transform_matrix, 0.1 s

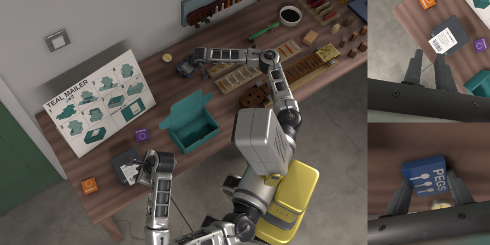R 583 -391 16, 39 -9 -91, 22 97 0, 54. L 431 233 304, 46 10 -88, 21 -98 0, 20. Base. Camera 80 569 1638, 21 -39 -90, -88 -48 1
right matrix: -0.891 0.224 0.395 0.583 0.204 0.975 -0.092 -0.391 -0.405 -0.002 -0.914 0.016; gripper: 0.054
left matrix: 0.864 0.210 0.458 0.431 0.187 -0.978 0.097 0.233 0.468 0.002 -0.884 0.304; gripper: 0.020
base: 0.000 0.000 0.000

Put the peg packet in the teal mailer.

right matrix: -0.891 0.224 0.395 0.583 0.204 0.975 -0.092 -0.392 -0.406 -0.001 -0.914 0.028; gripper: 0.051
